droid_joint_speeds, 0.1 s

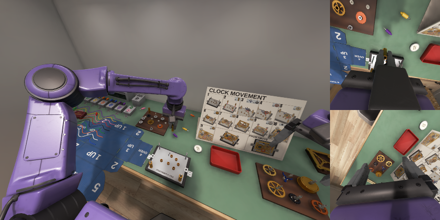R joints 155 60 60 115 82 131 -132, 370 -246 274, 0 0 -100, 69 72 0, 94. L joints 134 29 54 99 -27 -89 80, 490 115 132, 0 0 -100, 0 -100 0, 11. Torso joints 672. Base. Head 20 40. Camera 130 29 547, 72 26 -65, 34 -94 0

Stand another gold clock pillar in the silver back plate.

[0.00, -0.01, 0.00, -0.01, 0.00, 0.00, 0.00, 0.00, 0.12, -0.31, 0.19, 0.30, 0.07, 0.24, 0.42, 1.00, -0.001, 0.000, 0.000, 0.00, 0.00, 0.00]
